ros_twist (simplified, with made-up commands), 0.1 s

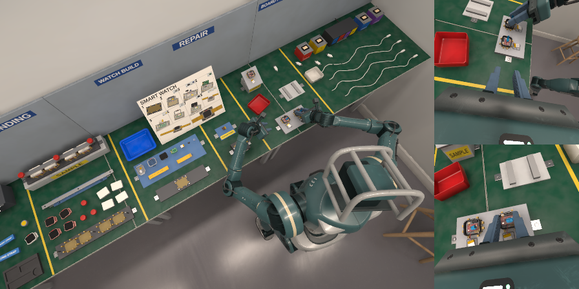R 531 -188 893, 69 12 -71, 17 -99 0, 28. L 486 50 954, 12 -72 -68, -99 -17 0, 28. Base. Camera 72 469 2159, 33 -10 -94, -35 -94 -2

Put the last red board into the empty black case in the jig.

right_twist: {linear: {x: 0.000, y: 0.000, z: 0.000}, angular: {x: 0.00, y: 0.00, z: 0.00}}
right_gripper: {position: 0.026}
left_twist: {linear: {x: 0.000, y: 0.000, z: 0.000}, angular: {x: 0.00, y: 0.00, z: 0.00}}
left_gripper: {position: 0.028}
cmd_vel: {linear: {x: 0.000, y: 0.000}, angular: {z: 0.00}}
